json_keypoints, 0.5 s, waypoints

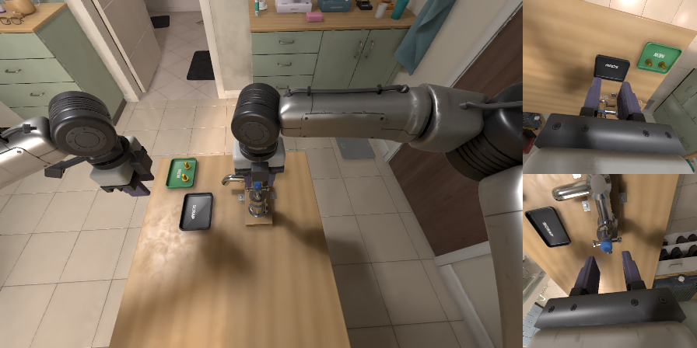R 480 -16 206, 0 0 -100, 1 -100 0, 38. L 478 244 206, 0 0 -100, 100 1 0, 28. Base. Camera 231 -5 591, 55 -4 -83, -6 -100 0
{"right": {"points": [479.6, -15.1, 326.2, 479.6, 13.1, 206.1, 479.9, -44.4, 206.3]}, "left": {"points": [478.1, 244.8, 326.0, 502.4, 244.4, 206.0, 454.1, 244.0, 206.0]}, "base": [0.0, 0.0, 0.000]}

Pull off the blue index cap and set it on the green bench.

{"right": {"points": [487.5, -11.9, 283.7, 487.6, 17.5, 163.8, 487.9, -40.1, 163.6]}, "left": {"points": [478.1, 244.9, 326.2, 502.4, 244.5, 206.2, 454.2, 244.1, 206.1]}, "base": [0.0, 0.1, 0.000]}
